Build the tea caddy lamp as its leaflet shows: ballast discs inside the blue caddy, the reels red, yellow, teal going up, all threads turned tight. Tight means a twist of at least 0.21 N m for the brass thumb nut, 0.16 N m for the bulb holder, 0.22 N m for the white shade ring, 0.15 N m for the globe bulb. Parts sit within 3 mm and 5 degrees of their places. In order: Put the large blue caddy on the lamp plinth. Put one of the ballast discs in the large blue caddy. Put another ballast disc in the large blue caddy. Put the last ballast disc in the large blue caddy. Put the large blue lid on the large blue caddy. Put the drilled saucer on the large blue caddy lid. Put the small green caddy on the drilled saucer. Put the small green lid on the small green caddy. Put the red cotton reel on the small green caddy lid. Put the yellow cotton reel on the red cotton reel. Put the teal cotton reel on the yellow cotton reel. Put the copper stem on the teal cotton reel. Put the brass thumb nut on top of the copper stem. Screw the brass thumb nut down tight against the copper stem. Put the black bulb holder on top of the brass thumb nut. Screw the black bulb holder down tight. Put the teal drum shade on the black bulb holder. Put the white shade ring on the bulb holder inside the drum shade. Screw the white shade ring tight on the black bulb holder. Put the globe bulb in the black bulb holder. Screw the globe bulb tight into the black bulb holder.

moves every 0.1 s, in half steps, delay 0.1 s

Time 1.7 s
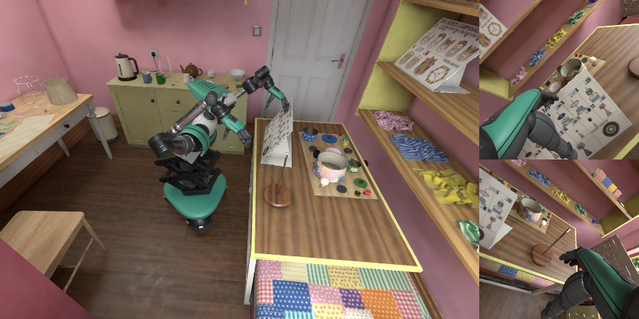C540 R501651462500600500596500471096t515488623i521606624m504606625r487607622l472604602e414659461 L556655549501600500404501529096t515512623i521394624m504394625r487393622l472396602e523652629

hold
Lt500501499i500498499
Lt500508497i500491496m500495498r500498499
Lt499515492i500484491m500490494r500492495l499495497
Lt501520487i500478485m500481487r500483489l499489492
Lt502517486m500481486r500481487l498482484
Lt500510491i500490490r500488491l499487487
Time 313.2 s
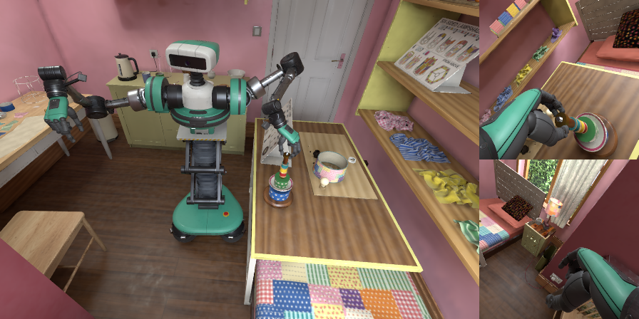C540 R349625429517599501511499401039t515510625i515583626m506544574r490540566l479539559e324639509 L557657449500600501416499555024t516472624i524434626m506433625r490460563l479461557e566588538

L501500502501608502500t500483495
L501500502499602503500r500500497l500500498
L503500501498596501500
L503500501498594501500r500499497l500500498e525568516
L503500501501596502500
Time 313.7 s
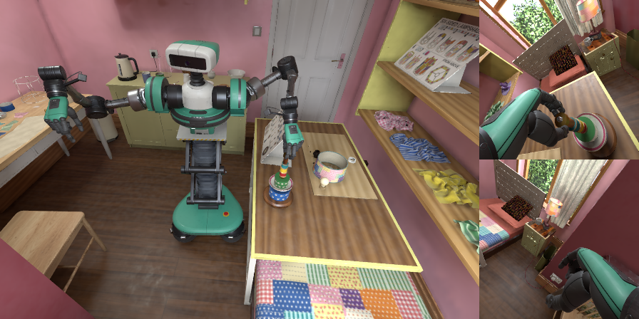C540 R348625429517599501511499401039t515510625i515583626m506544574r490540566l479539559e324638509 L557657449500600500490500599024t516472624i524434625m506433625r490460559l479460554e565598556

L502500499501604502500
L504500498501610502500t500482495r499499498l500499499
L504500498500614500500
L504500498500614500500
L504500498500614500500
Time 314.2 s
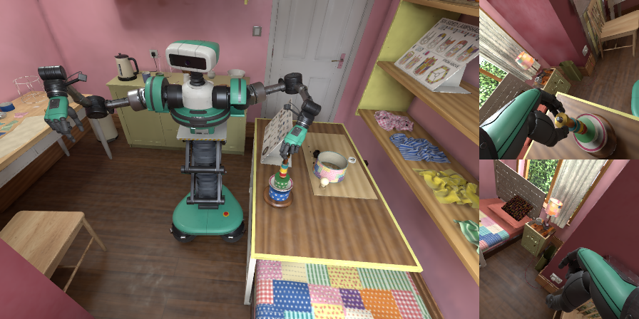C540 R348625429517599501511499401039t515510625i515583626m506544574r490540566l479539559e324639509 L557657449500600500572500569024t516473624i524434625m506433625r490459557l479459552e574615548

L504500498501598502500m500508497r500498499l500499499
L504500498502558499500
L504500498502520499500
hold
L502500499
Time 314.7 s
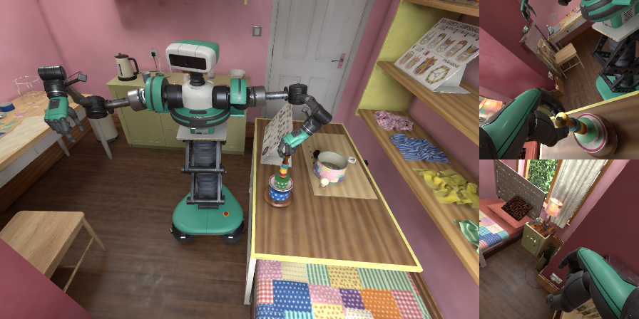C540 R348625429517599501511499401039t515510625i515583626m506544574r490540566l479539559e324638509 L557657449499600500598501521024t516472624i524434625m506433625r490457556l478458551e578623532

Lt498485496i499508498m500507498
Lt499494498i499503499m500503499
L502500499501492497500t500501500i500499500m500499500
L502500499501462497500t500501500i500499500
L502500499501426497500t500501500i500498500m500498500
L501500502499402498500t500502500i500498500m500497500
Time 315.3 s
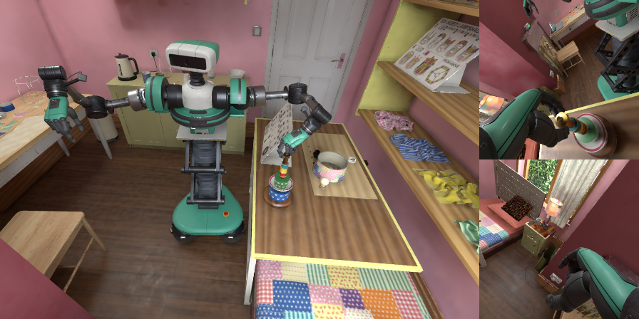C540 R348625429517599501511499401039t515510625i515583626m506544574r490540566l479539559e324638509 L557657448500600501595500530027t516474625i524432626m506432626r490457556l478458551e578622534

L500500504499392498500t500504500i500496500m500495500
L497498504499390498500t500505500i499496500r500501502l500501501
L496498502499390498500t499503500r500502506l501502505e462442569
L496498502496394497500i499499500r500502505l500502504
L498498501496400497500m501500500r500502504l501501506
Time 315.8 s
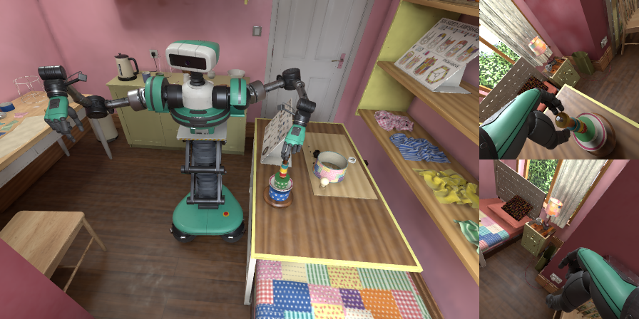C540 R348625429517599501511499401039t515510625i515583626m506544574r490540566l479539559e324638509 L557657449500600502537499593037t516479625i524427626m506427626r490458558l478459552e571609553

L498498501499404498500r500502504
L497500499499404498500t500499500l501500504e478438480
L497500499499402498500r500500502l500500502
L499500498499398498500r500499502
L501498497499392498500
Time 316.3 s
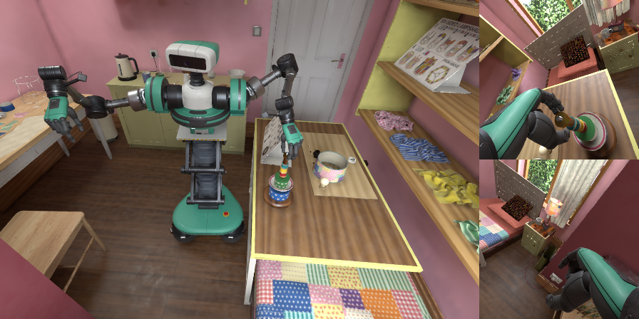C540 R348625429517599501511499401039t515510625i515583626m506544574r490540566l479539559e324638509 L556657449500600501455499589037t515479625i523427626m507427626r490461564l479461559e564593553

L501498497498390496500
L501500497499390498500e512488384
L499500498499390498500
L497500499500402500500e483474398
L497500499502440499500
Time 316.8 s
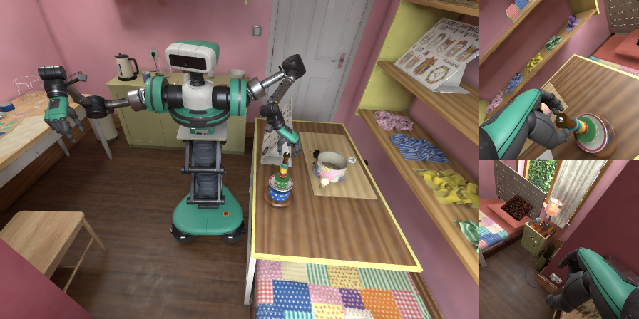C540 R349625429517599501511499401039t515510625i515583626m506544574r490540566l479539559e324638509 L557657449500600500401500517036t515479625i523427626m507427626r490460566l478461559e567589529

hold
hold
hold
hold
hold
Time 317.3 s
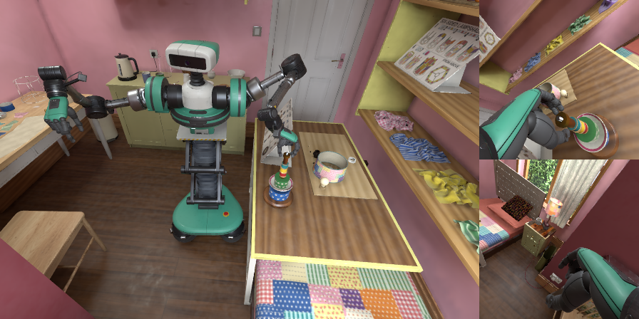C540 R348625429517599501511499401039t515510625i515583626m506544574r490540566l479539559e324638509 L557657449500600501400500490036t515479625i523427626m507427626r490460566l478461559e565586521

L500500500500502500500t500496500i500505500m500505500
L500500500498504501500t500495500i500506500m500506500
L501500502498508501500t500495500i500506500m500506500
L501500502500514500500t500495500i500502500m500501500
L501500502500542500500t500500499i500502499m500502499
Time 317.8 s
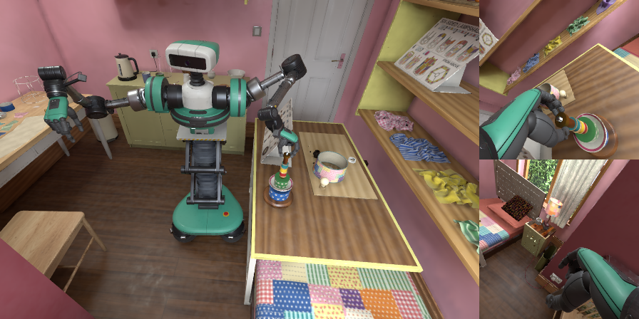C540 R349625429517599501511499401039t515510625i515583626m506544574r490540566l479539559e324638509 L557657449500600500400500493028t515474625i523431626m507431626r490460566l478461559e565587522

L500500500501574502500t500493498i500505498m499504498e520530574
L499500503501598502500t500487496i499508498m499507497r500500497l501500498
L500500504501608502500t500482495i499509498m500509497e496518612
L499500503500612500500r500500497l501500497
L499500503500610500500t500484496r500500497
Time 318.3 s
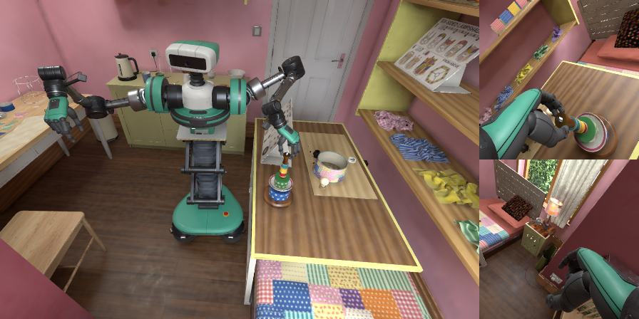C540 R349625429517599501511499401039t515510625i515583626m506544574r490540566l479539559e324638509 L557657449499600501415499553024t516473624i524434625m506433625r490460563l479460558e568592540

L501500502500606500500l500500498
L503500501501602502500r500500497l500500498
L503500501499598503500e516560530
L503500501499598503500r500499497l500499498
L503500501501600502500
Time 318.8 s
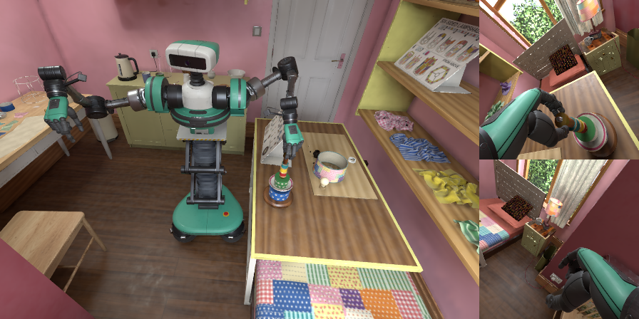C540 R348625429517599501511499401039t515510625i515583626m506544574r490540566l479539559e324638509 L557657449500600501490499599024t516472624i524434625m506433625r490460560l479460555e566600557

L504500498501606502500r500499498l500499498
L504500498501612502500
L504500498500614500500t499484495r500499499l500499498
L504500498500614500500
L504500498501614502500
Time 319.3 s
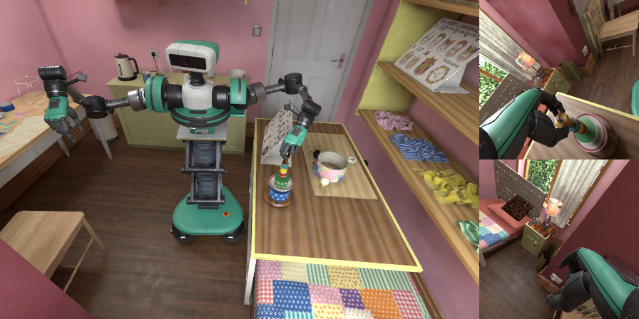C540 R348625429517599501511499401039t515510625i515583626m506544574r490540566l479539559e324639509 L557657449500600500572500569024t517473624i524434625m506433625r490459557l478459552e575617546

L504500498503594501500r499499499
L504500498502552499500
L502498499502518499500
hold
hold
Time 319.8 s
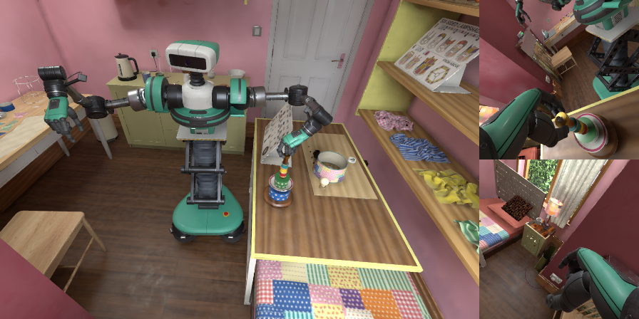C540 R349625429517599501511499401039t515510625i515583626m506544574r490540566l479539559e324638509 L557657449499600500599501513024t517472624i524434625m507433625r490458556l478458551e578624530

L502500499501496497500t498487497i499507498m500506498
L502500499501486497500t499495499i500503499m500502499
L502500499501452497500t500501500i500499500m500499500
L502500499501416497500t500501500m500499500
L501500502501392497500t500501500i499498500m500498500e481460597
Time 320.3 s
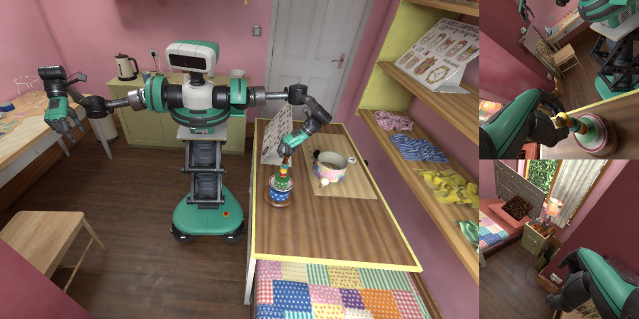C540 R348625429517599501511499401039t515510625i515583626m506544574r490540566l479539559e324638509 L557657448500600500597500525026t516474624i525433625m507433625r490458556l478458551e578622533

L499500503500384500500t501502500i499498500m500497500
L497498504497382499500t501503500i500496500m500496500
L497498504497384499500
L497498504499390498500r500500501l500500501
L498498501499398498500t499501500r500500503l501502503e459414520
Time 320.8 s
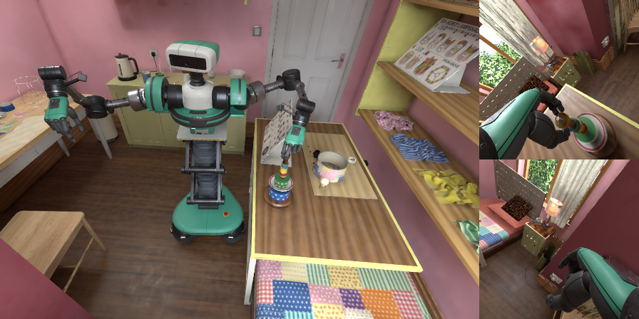C540 R349625429517599501511499401039t515510625i515583626m506544574r490540566l479539559e324638509 L557657449500600501535499594034t517477624i524428626m507428625r490458556l478458551e571610554

L497500499499402498500r500501503l501502505
L497500499498404496500r500502507l500501503
L497500499499402498500t499501500r500501505l500500502
L499498498499394498500l500500502
L501500497499388498500i499500500r500500502
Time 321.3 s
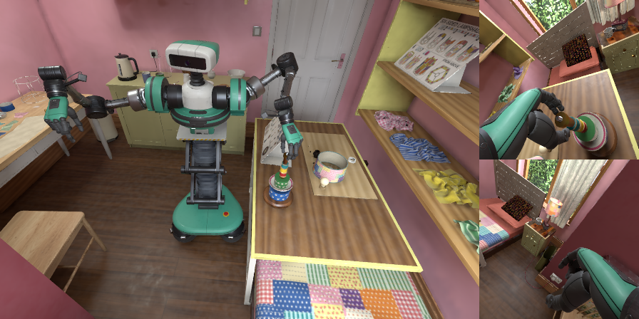C540 R348625429517599501511499401039t515510625i515583626m506544574r490540566l479539559e324638509 L556657449500600501452499588035t516478624i524428626m507428625r490460563l478460555e564592553

L501500497499384498500r500500502e511480387
L501500497499384498500l500500502
L499500498499382498500e485472378
L497500499499396498500r500500501
L497500499500436500500l501500501
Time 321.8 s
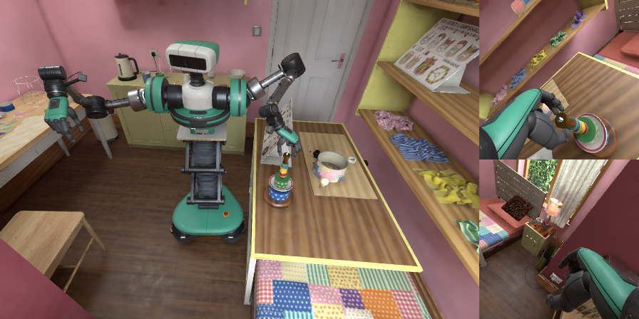C540 R349625429517599501511499401039t515510625i515583626m506544574r490540566l479539559e324638509 L557657449500600500400500509036t515479624i523428625m507428625r490459565l478460558e565586526

hold
hold
Ll500501501
hold
Lt500496500i500504500m500504500
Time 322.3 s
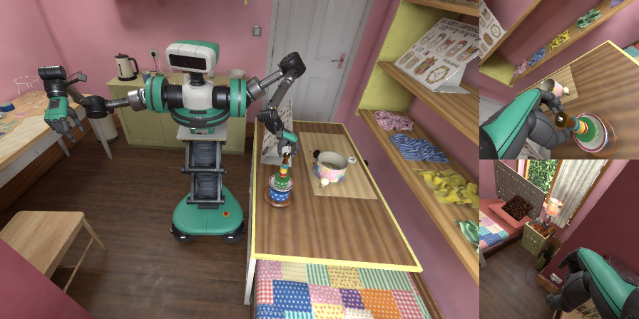C540 R349625429517599501511499401039t515510625i515583626m506544574r490540566l479539559e324638509 L557657449500600500402500481036t515479624i523428625m507428625r490460566l479461559e562584519

L500500500502504499500t500491500i500505500m500510500
L501498502500506500500t500495500i500505500m500505500
L501498502500508500500t500496500i500506500m500499500
L498500501501518502500i500502500m500503499
L498500501501550502500t500491498i500504499m499506498r500500498l501499498
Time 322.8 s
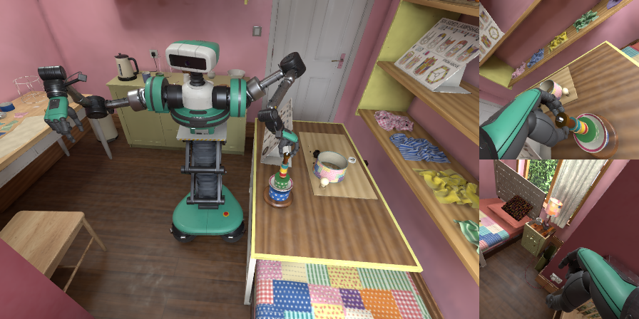C540 R349625429517599501511499401039t515510625i515583626m506544574r490540566l479539559e324638509 L557657449500600500401500484027t516474625i524432626m507431626r490460566l478461560e563584520

L501500502501582502500t500487496i499506498m499509497r500500497e525530582
L501500502500604500500t500486496i499507498l501499497e520532608
L499500503500612500500t500484495m500508497r500500497l501500497e505526616
L499500503501616502500t500483495i499507498r500500497
L499500503501614502500m500508498r500500497l500500498
